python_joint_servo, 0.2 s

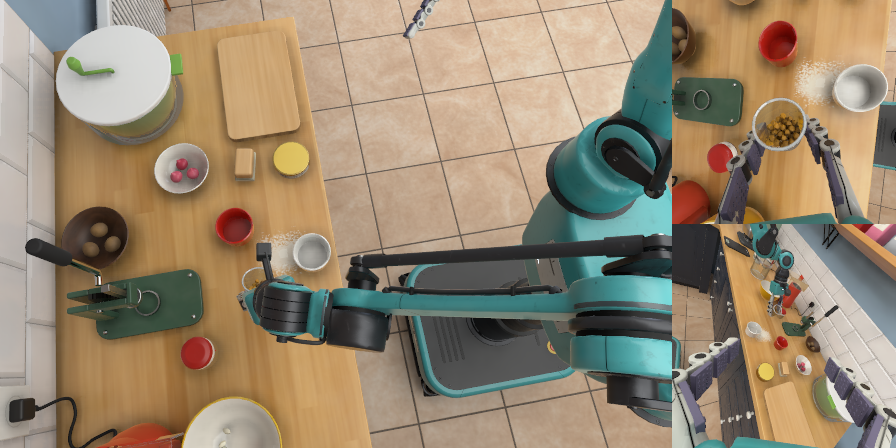R joints 64 22 127 63 109 54, 409 -455 363, 61 67 -43, 79 -47 40, 116. L joints -18 51 132 12 71 -58, 685 -88 108, 25 -29 -92, -94 -30 -16, 49. Torso joints 305. Camera 568 79 1015, -5 -29 -96, -98 17 0
right.servo_j([1.112, 0.386, 2.211, 1.104, 1.901, 0.942])
right.gripper.move(0.116)
left.servo_j([-0.312, 0.890, 2.300, 0.213, 1.238, -1.020])
left.gripper.move(0.049)
torso.move(0.305)

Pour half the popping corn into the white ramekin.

left.servo_j([-0.371, 0.873, 2.274, 0.089, 1.281, -1.127])
left.gripper.move(0.040)
